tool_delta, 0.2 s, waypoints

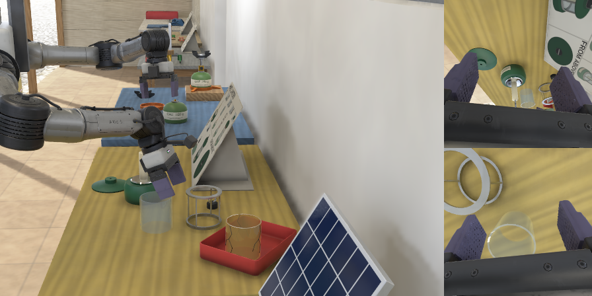R -120 514 1370, 38 92 -8, -20 0 -98, 94. L -202 385 1894, 8 99 -14, 96 -11 -25, 94. Base. Camera 643, 0 29 96, 100 -1 0

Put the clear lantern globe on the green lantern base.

R463485488502499498500 B500500500
